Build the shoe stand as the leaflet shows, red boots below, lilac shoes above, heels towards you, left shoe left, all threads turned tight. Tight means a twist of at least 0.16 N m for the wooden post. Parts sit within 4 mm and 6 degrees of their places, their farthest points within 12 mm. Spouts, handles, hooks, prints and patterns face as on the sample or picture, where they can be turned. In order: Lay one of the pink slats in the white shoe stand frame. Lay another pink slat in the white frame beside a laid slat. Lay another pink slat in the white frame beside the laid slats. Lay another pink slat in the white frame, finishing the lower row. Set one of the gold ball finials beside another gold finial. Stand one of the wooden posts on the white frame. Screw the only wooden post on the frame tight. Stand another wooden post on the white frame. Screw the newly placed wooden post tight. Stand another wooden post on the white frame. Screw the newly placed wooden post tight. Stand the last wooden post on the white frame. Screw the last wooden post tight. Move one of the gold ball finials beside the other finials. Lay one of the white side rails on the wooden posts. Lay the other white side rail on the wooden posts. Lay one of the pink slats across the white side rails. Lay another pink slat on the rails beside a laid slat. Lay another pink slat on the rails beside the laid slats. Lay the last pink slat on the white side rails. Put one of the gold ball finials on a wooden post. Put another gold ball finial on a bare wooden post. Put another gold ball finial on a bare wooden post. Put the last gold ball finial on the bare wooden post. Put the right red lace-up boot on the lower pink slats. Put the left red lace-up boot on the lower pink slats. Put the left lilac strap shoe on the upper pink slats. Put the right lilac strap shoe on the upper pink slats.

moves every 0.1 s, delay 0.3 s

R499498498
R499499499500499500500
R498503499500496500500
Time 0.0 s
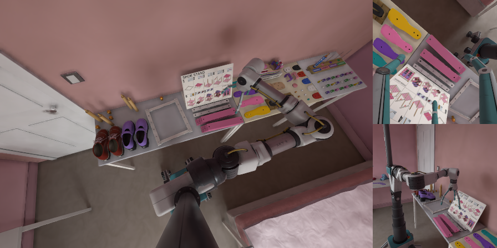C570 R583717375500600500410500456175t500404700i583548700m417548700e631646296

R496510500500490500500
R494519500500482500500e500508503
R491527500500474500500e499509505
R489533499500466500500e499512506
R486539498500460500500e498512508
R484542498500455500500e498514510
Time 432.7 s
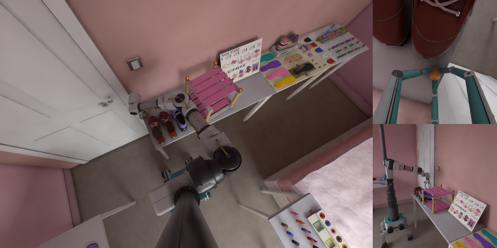C570 R414787379496600508404499472026t500481698i517510699m483510698e499680346

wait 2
R500492498
R500484498
R501476499e505485507
R504471498e509481509
R515465497e522475516
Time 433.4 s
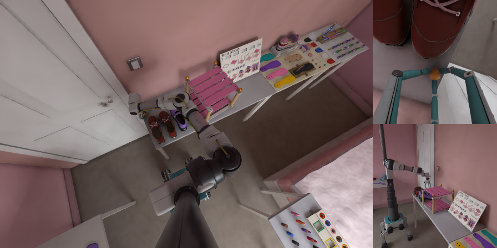C570 R414786378496600508404499472025t500481698i516510699m483509698e499679347

R529459496
R544458495
R554459494i486490494m516493495
R560463493
R562466493e565474515
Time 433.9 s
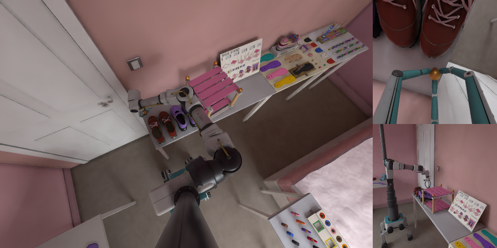C570 R420773378496600508404499472025t500481698i516510699m483509698e511669354

R563468493e566475510
R564470492e566477506
R565471492e566479502
R565471492m514492495
R565471492
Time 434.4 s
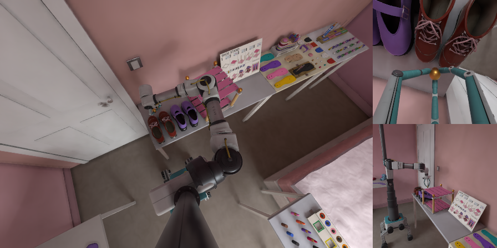C570 R444759376496600508404498472025t500481698i517509699m483510698e538659361

R565470492
R564471492
R564471493
R564471493
R565471493e565489472
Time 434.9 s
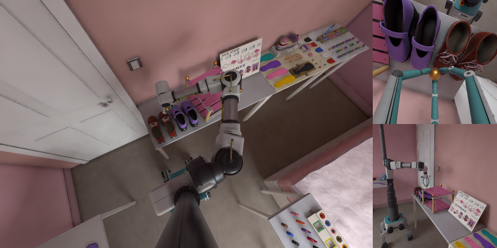C570 R468749374496600508404498472025t500481698i517509699m483510698e560652359

R565470492500501500500e564489467
R564471492
R564471492
R564471492
R564471493
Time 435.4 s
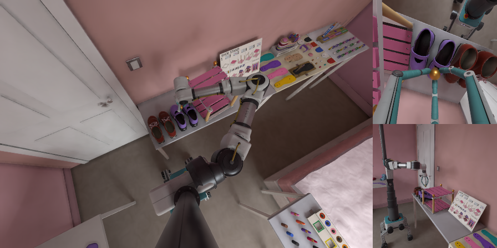C570 R497736371495600508404498472025t500481698i517509699m483510698e592647346

R564471492
R563471493
R561472493
R553477493i484491494m514491495
R543484494
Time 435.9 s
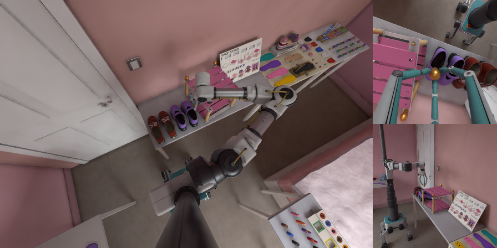C570 R521725369495600508404498472025t500481698i517509699m483510698e610649331

R528496496
R515506498
R506510498
R501508499500500499500
R500505498
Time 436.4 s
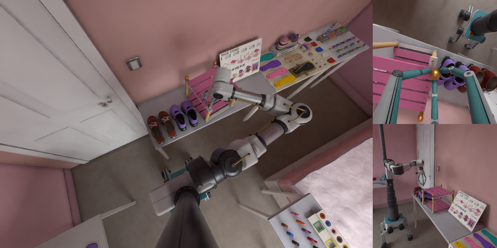C569 R541717368495600508404497472025t500481698i516509699m483509698e623653315

hold
hold
R499499499
R499499499
hold
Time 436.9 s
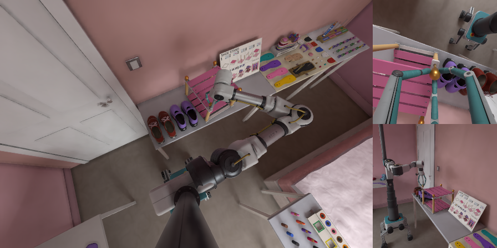C570 R543721367496600508404498472025t500481698i516509699m483509698e624654314

hold
R499505499
R499511500
R499515500
R499515500
R499513500
R500512499i486490494m515492494
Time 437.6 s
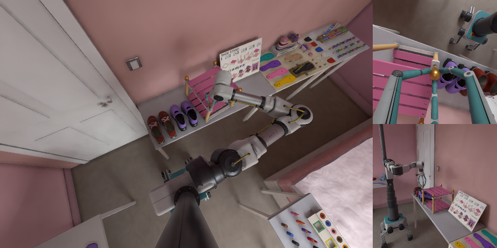C570 R543723368496600508404498472025t500481698i516509699m483509698e624654314

R500511499
R500510498
R499510498
R499509499
R499506499
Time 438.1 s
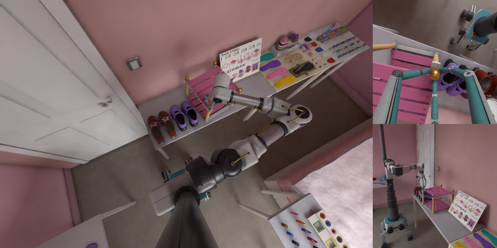C570 R543730368496600508404498472025t500481698i517509698m483509698e624655314

hold
hold
hold
Rt500505499i492495498m507496498
R499499499t500501500i500500501m500500501
Rt500499500i501500500m499500500
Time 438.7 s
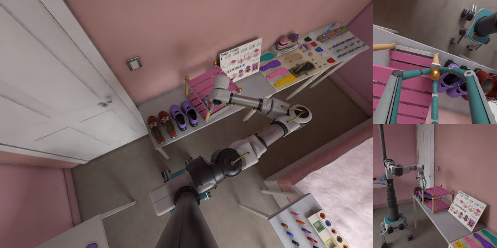C569 R543732368496600508404498472028t500479699i519509699m482510699e624655314

Rt500499500i501501500m499501500
Rt500498499i501501499m498501499
Rt500497500i502501500
Rt500497500i503502500m497502500
hold
R500494498t500498501i502502501m497502501
R500485497t500498501
R500474497t500498501i501502501m498501501
R500465497i501501500
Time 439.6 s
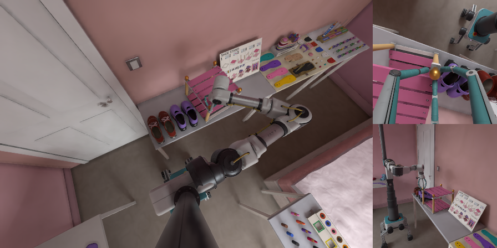C570 R543732368496600508404498472037t500475699i522512699m479512699e624655314

R500457497t500499500
R500447498t500499500
R499446498
R499452498
R499466498
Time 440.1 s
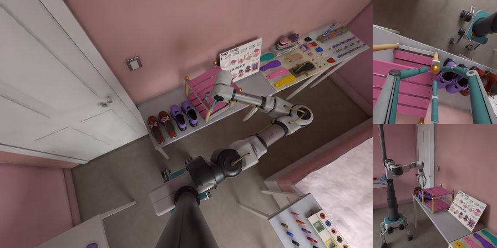C570 R543718368496600508404498472041t500473699i524513700m477513699e624654314

R500480498
hold
hold
hold
hold
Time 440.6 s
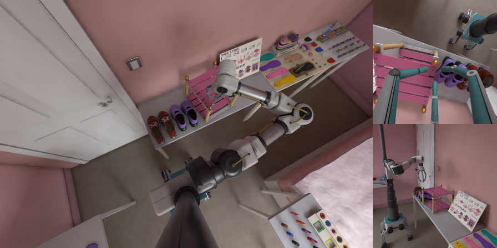C570 R544705367496600508404498472041t500473699i524513700m477513699e623652315

B499498500
B496491500
B491479500
B485468500
B481458499
B478451499
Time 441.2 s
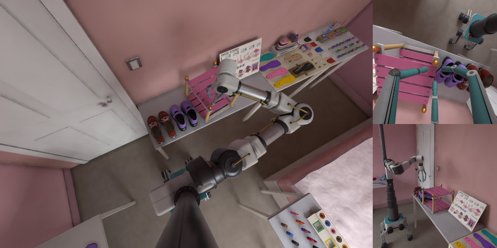C569 R545705368497600508404499472041t500473699i524513700m477513699e627652316

B476445499
B474443499
B473442499
R498498498 B473443500
B475446500
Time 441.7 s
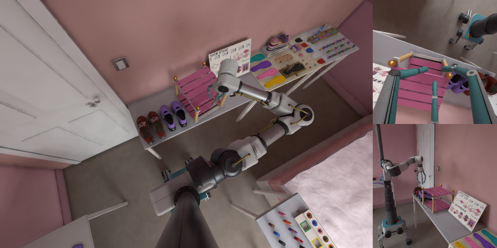C569 R546705368496600508404498472041t500473699i524513700m477513699e629652315

B477451499
B480457499
B484465499
B489475499
B494487500
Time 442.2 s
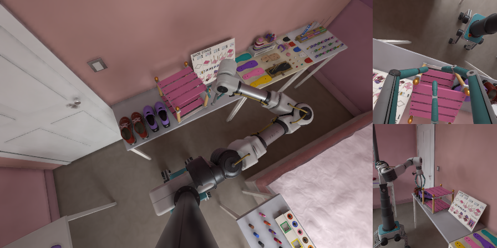C570 R543705367496600508404498472041t500473699i524513700m477513699e623652315

hold
hold
hold
hold
hold
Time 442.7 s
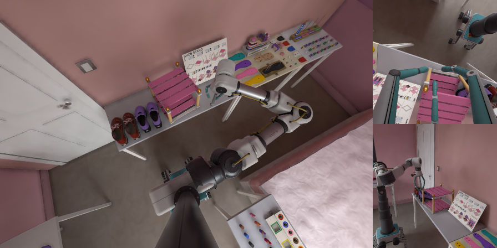C570 R540705366496600508404498472041t500473699i524513700m477513699e618651315

hold
hold
hold
hold
hold
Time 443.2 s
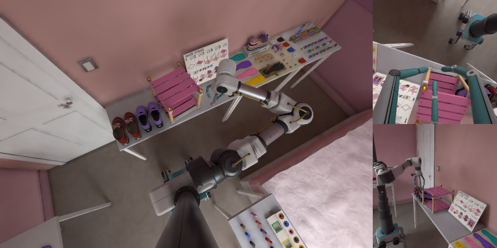C569 R543705368496600508404499472041t500473699i524513700m477513699e623652316

hold
R499499499
R497500501501500501500
R494502505503499501500
R490505509505498502500
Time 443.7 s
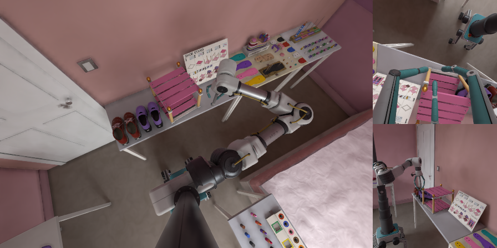C570 R543705368496600508404498472041t500473699i524513700m477513699e623652315

R485507513507497503500
R481509517509496504500
R477510521511495505500
R472512523513493505500
R467512525514491506500
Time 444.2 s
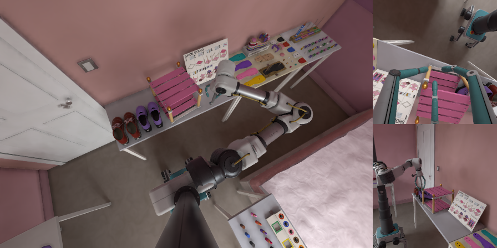C570 R540707372493599513405497470041t500473699i524513700m477513699e622652316

R462511525516489508500
R456510524518486509500
R450508522520483510500
R442504518521480510500
R434499512523476511500
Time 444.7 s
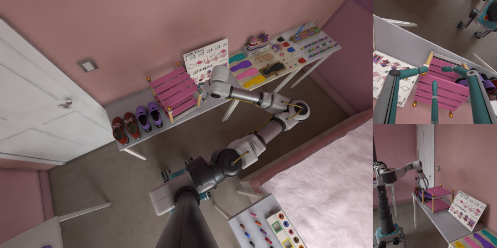C570 R527712383483594530409496459041t500473699i524513700m477513699e620653320

R425491506525472512500
R417481497527468513500
R408469487529463513500
R399455476532459514500
R391442462536454514500
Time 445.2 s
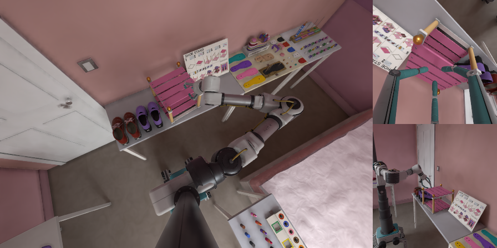C570 R500711391458577547427501432041t500473699i524513700m477513699e615655326

R387431445539450514500
R387425425543446513500
R392426404546443512500
R404435384548441511500
R421453370548439508500e433434533
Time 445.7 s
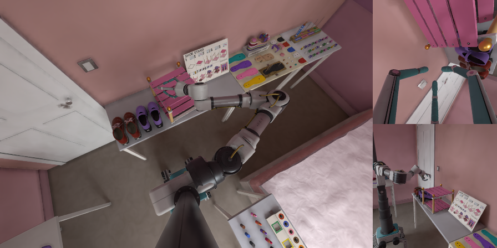C570 R455689378419545537476532408041t500473699i524513700m477513699e601658340

R442474362549439506500e430431527
R462502358551437501500e427437523
R480532356556434496500e420452519
R497555375556437493500e420467514
R510565405553443492500e426477509
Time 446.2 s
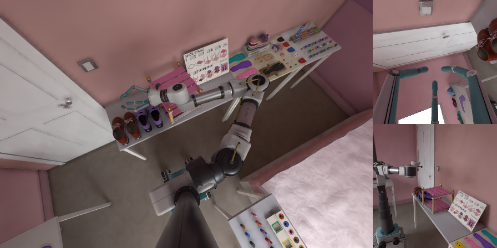C570 R420664330404522486527582449041t500473699i524513700m477513699e575641354

R518570431551447492500e427480503
R520572456551450491500e429481499
R518572479551454491500e429482493
R514567500551459491500e432483489
R508558516550463491500e435483485
